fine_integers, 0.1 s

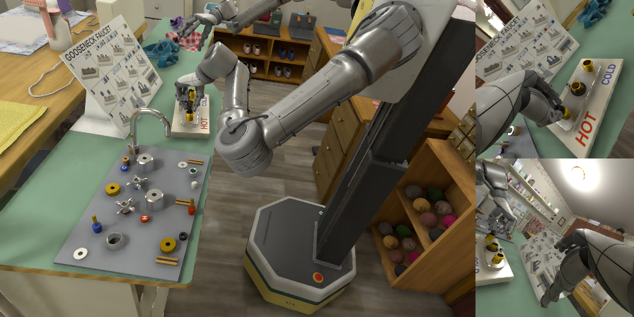R 698 -210 1031, 27 55 -79, 35 70 62, 104, tips 9 -10 133, 25 112 135, 6 113 135, -11 113 131. L 581 111 937, 0 0 -100, -97 24 0, 12, tips 16 -35 135, 26 -64 135, 7 -64 136, -11 -46 63. Base. Camera 266 935 1479, 11 -75 -66, -96 -25 12
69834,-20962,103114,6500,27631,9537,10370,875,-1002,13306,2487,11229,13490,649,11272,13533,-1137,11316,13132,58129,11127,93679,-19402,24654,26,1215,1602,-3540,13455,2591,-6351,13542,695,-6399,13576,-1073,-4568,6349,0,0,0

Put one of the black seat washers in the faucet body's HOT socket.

69830,-20977,103112,6501,27632,9532,10370,876,-993,13308,2491,11222,13493,654,11266,13535,-1140,11305,13136,58098,11302,93687,-19403,24655,26,0,1612,-4174,13305,2473,-6075,13471,679,-6050,13446,-1072,-4570,6357,-6,8,0
